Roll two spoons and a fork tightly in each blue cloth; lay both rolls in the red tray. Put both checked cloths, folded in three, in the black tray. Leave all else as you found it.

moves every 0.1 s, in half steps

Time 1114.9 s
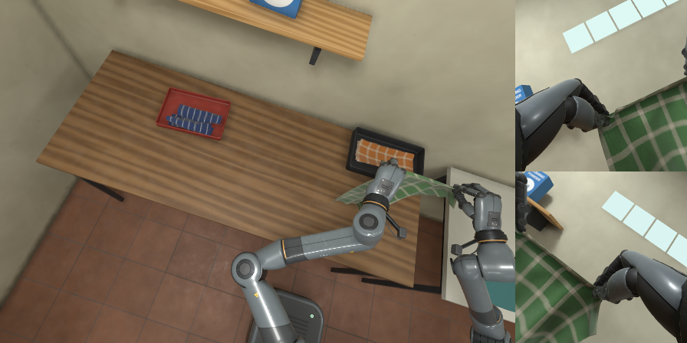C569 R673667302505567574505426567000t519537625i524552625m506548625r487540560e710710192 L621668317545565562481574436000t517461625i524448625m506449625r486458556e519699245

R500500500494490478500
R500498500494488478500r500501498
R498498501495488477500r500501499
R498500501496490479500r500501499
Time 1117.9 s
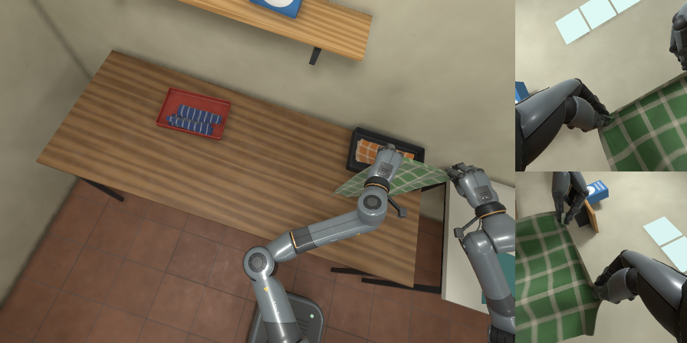C569 R675672318520569569455443569000t518537625i524552625m506548625r486543557e711694197 L625675332538568563481572433000t517461625i524448625m506449625r486458556e527698249

R510534524 L509534537
R506542506 L506540525
R499540484 L498544504500498500500
R493532466 L490542480
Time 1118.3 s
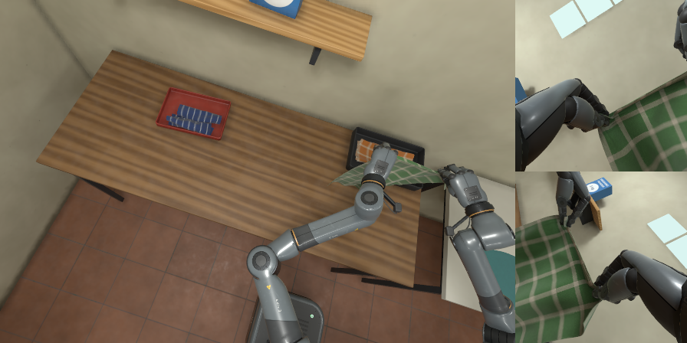C569 R675679319520569569456443569000t518537625i524552626m506548625r486543557e711699196 L626682336536569563481572433000t517461625i524448625m506449625r486458556e530702249

R490524457 L485534465
R489522452 L483526457
R489522452 L483524454e468514482
R490524454 L483526454
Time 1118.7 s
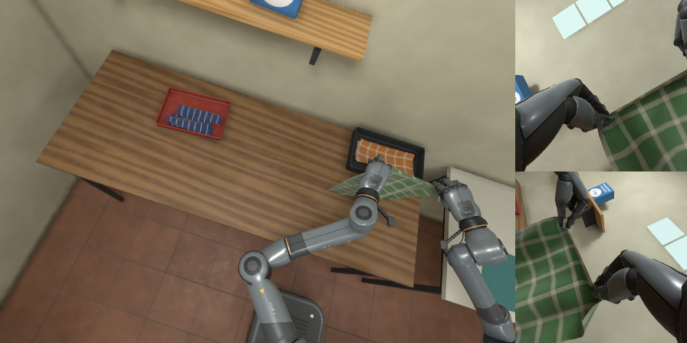C569 R672684310520569570455443569000t518538625i524552626m506548625r486543557e714704190 L623688327536568563481572433000t517461625i524448625m506449625r486458556e524706246

R493526458 L484528456
R493530458 L485528457
R491532459e513516468 L485530460
R492532460 L485532460
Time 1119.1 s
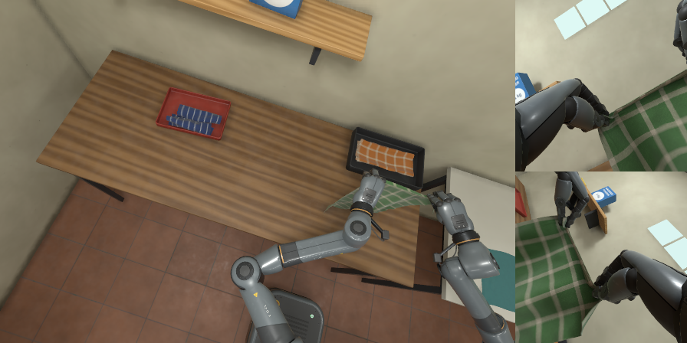C569 R670691300520569570456443569000t518538625i524553626m506548625r486543557e716709183 L620694317536568563481572433000t517461625i524448625m506449625r486458556e519710241

R492532460 L485534460
R492534460 L486534462e476514477
R492534460 L486534462
R495534461 L486534462
